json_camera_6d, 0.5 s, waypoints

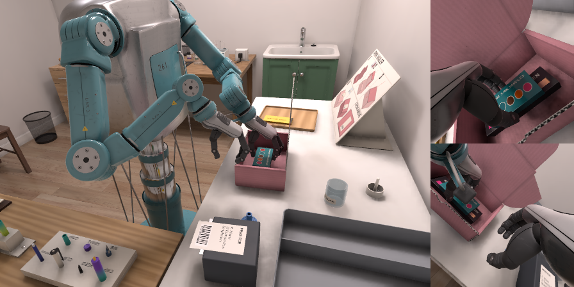R 35 34 771, -1 86 52, 98 10 -16, 44, tips 15 17 124, 21 76 125, 4 76 125. L 164 38 922, 6 86 50, -96 -9 27, 53, tips 15 -12 125, 21 -80 125, 4 -80 125. Base. Camera 553, -6 -86 -50
{"right": {"position": [0.035, 0.034, 0.771], "rotation": [0.191, -0.506, 0.841, 0.982, 0.104, -0.161], "gripper": 0.044, "thumb": [0.015, 0.017, 0.124], "index": [0.021, 0.076, 0.125], "middle": [0.004, 0.076, 0.125]}, "left": {"position": [0.164, 0.038, 0.922], "rotation": [-0.275, 0.500, -0.821, -0.960, -0.089, 0.267], "gripper": 0.053, "thumb": [0.015, -0.012, 0.125], "index": [0.021, -0.080, 0.125], "middle": [0.004, -0.080, 0.125]}, "base": [0.000, 0.000, 0.000]}

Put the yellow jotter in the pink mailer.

{"right": {"position": [0.035, 0.034, 0.771], "rotation": [0.193, -0.505, 0.841, 0.981, 0.104, -0.163], "gripper": 0.044, "thumb": [0.015, 0.017, 0.124], "index": [0.021, 0.077, 0.125], "middle": [0.004, 0.076, 0.125]}, "left": {"position": [0.166, -0.032, 0.911], "rotation": [-0.376, 0.486, -0.789, -0.925, -0.139, 0.355], "gripper": 0.073, "thumb": [0.015, -0.002, 0.125], "index": [0.021, -0.091, 0.125], "middle": [0.004, -0.091, 0.125]}, "base": [0.000, 0.000, 0.000]}
